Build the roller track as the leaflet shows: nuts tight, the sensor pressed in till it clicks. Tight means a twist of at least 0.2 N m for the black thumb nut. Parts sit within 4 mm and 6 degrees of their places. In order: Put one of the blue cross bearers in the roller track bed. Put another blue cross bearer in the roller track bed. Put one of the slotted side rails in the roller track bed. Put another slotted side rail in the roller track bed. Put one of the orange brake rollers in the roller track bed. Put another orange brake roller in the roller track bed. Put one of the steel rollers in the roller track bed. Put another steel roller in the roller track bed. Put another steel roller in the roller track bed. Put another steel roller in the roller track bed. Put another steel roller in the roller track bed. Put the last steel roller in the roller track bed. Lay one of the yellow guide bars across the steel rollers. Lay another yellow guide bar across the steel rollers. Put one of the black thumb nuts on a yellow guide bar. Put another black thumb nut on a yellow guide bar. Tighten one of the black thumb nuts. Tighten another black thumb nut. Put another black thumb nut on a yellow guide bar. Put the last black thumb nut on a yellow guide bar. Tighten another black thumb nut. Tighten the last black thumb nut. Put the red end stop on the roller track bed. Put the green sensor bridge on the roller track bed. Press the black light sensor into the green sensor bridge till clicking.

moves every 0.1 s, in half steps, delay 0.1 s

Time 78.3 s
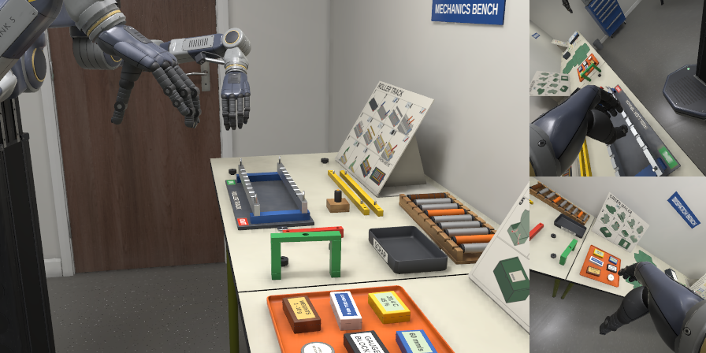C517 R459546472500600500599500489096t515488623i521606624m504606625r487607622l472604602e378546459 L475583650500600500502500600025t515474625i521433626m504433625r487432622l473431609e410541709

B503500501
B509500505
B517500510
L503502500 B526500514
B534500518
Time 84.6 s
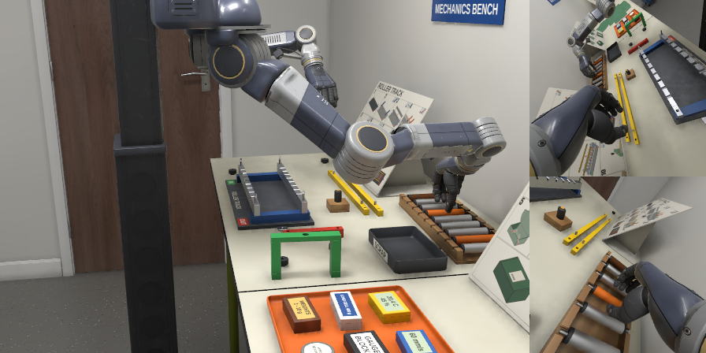C517 R605620588498599515488485598037t515521624i521573625m504573625r488573622l472575610e544572519 L535583687500600500468500595025t515474625i521433626m504433625r487432622l473431609e455541720

hold
R501510502t500504500i500496500m500495500r500495500l500496500
R505522504501498502500
R505526504t500504500i500496500m500495500r500495500l500496500
R501524502t500504500i500495500m500495500r500495500l500495500
R496516498m500495500r500495500l500495500
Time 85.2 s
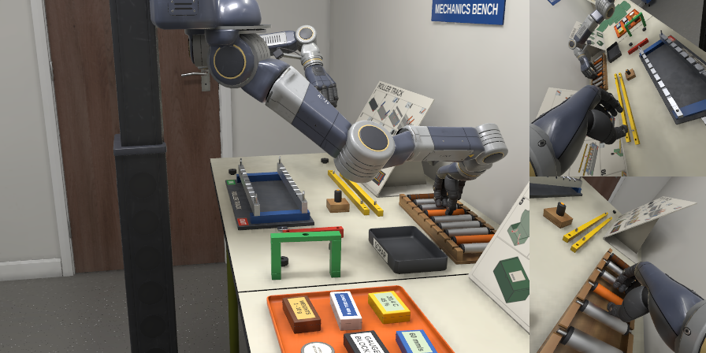C517 R606624589497599516487484598028t515525624i521569625m504568625r488568622l472571610e545573523 L536583687500600500468500595025t515474625i521433626m504433625r487432622l473431609e455541720

Rt500503500i500495500m500495500r500495500l500495500
Rt500503500i500495500m500495500r500495500l500494500
R499498498t500503500i500495500m500495500r500495500l500494500
Rt500504500i500495500m500499500r500495500l500494500
Rt500499500i500499500m500499499r500495500l500495500
